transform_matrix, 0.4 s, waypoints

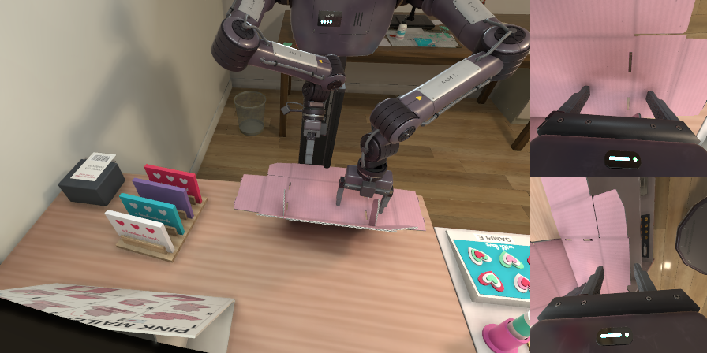R 335 -60 885, 52 -2 -86, -86 4 -52, 54. L 494 84 865, 3 0 -100, 14 99 0, 104. Base. Camera 1036 -109 1498, -70 -9 -71, -11 99 -2
right matrix: -0.049 -0.856 0.515 0.335 -0.999 0.042 -0.024 -0.060 -0.001 -0.516 -0.857 0.885; gripper: 0.054
left matrix: -0.990 0.138 0.027 0.494 0.138 0.990 -0.004 0.084 -0.027 0.000 -1.000 0.865; gripper: 0.104
base: 0.000 0.000 0.000

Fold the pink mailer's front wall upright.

right matrix: -0.041 -0.862 0.505 0.355 -0.999 0.036 -0.019 -0.059 -0.002 -0.505 -0.863 0.854
left matrix: -0.990 0.141 0.032 0.494 0.141 0.990 -0.003 0.085 -0.032 0.001 -0.999 0.853
